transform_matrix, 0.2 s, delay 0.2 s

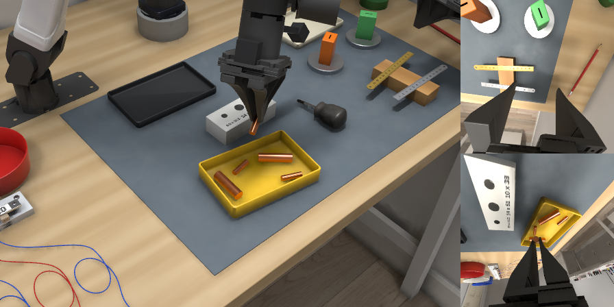R 383 -102 77, 23 -35 -91, 89 45 6, 9. L 398 295 104, -7 0 -100, 3 100 -1, 75. Camera 814 -540 581, -54 48 -69, 65 76 3
right matrix: -0.385 0.893 0.235 0.383 0.825 0.447 -0.347 -0.102 -0.414 0.060 -0.908 0.077; gripper: 0.009
left matrix: -0.997 0.034 -0.069 0.398 0.034 0.999 -0.005 0.295 0.069 -0.007 -0.998 0.104; gripper: 0.075

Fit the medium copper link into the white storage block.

right matrix: -0.354 0.927 0.120 0.355 0.920 0.369 -0.134 -0.078 -0.169 0.063 -0.984 0.088; gripper: 0.004
